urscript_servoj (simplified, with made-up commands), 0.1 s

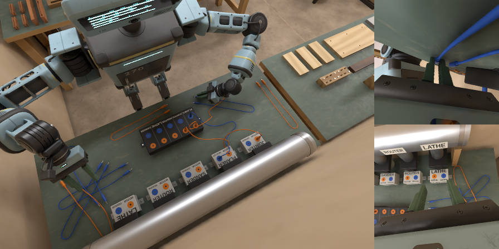R joints 124 74 -79 118 -101 75 -144, 528 -355 290, 61 10 -78, 16 -99 0, 46. L joints 97 75 -108 120 127 -60 77, 262 234 15, -43 -66 -61, 84 -55 0, 10. Torso joints 425. Base. Camera 725 -95 935, -34 19 -92, 45 89 2
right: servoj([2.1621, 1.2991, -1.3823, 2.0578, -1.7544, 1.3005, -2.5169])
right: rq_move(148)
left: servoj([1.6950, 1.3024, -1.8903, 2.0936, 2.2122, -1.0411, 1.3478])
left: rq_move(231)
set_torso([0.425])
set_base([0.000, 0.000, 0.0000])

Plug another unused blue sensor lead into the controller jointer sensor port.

left: servoj([1.6939, 1.3020, -1.8916, 2.0944, 2.2091, -1.0376, 1.3494])
left: rq_move(255)
